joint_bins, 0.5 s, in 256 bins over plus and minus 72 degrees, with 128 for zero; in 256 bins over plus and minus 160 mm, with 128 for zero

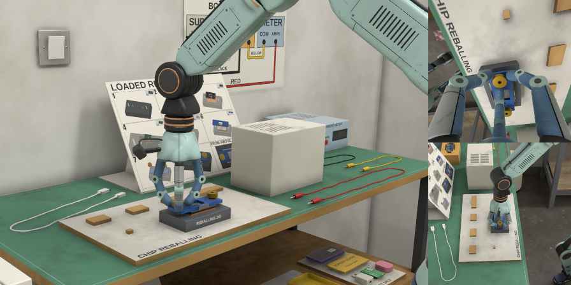R joints 2 39 87 0 47 56, 553 -23 66, 0 0 -100, 53 -85 0, 29, tips 0 -22 146, 20 11 146, -20 11 146. Torso joints 287. Camera -38 959 445, 45 -87 -22, -88 -47 2

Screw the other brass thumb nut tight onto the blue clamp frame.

128 128 128 128 128 23 52 128 128 128 128 128 128 128 128 128 128
